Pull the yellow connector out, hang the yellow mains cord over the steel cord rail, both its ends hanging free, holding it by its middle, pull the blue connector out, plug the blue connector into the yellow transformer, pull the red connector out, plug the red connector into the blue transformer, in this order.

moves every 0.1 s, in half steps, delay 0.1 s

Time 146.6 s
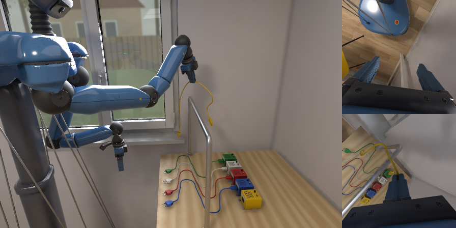C519 R532549527525588540543453577004e475549459 L424664505500600500473500596094e345612491

R498580493475494516500
R498564493480496513500
R498548496487498508500
R500536497492498504500
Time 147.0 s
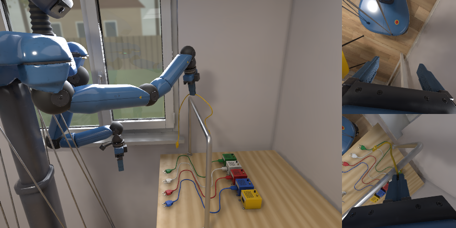C519 R531565526513596525544472585004e475547460 L424664505500600500473500596094e345612491

R498528499495498504500
R498514499
R500502500
hold
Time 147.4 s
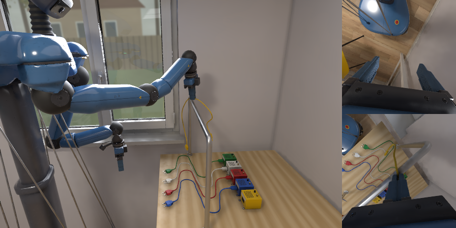C519 R531570525511597522543476587004e475547460 L423664505500600500473500596094e345612491

hold
hold
hold
hold
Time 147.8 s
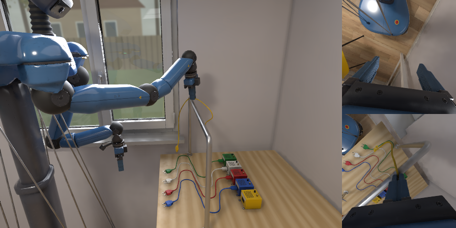C519 R531570525511597522543475587004e475547460 L423664505500600500473500596094e345612491

hold
hold
hold
hold
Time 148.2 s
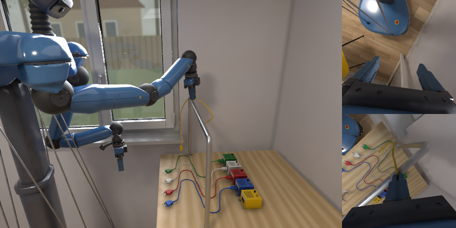C519 R531570525511597522544475587004e475547460 L423664505500600500473500596094e345612491

hold
hold
hold
hold
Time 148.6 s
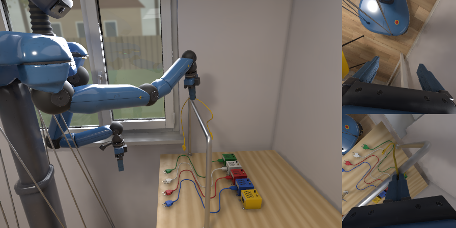C519 R531570525511597522544475587004e475547460 L423664505500600500473500596094e345612491

hold
hold
hold
hold
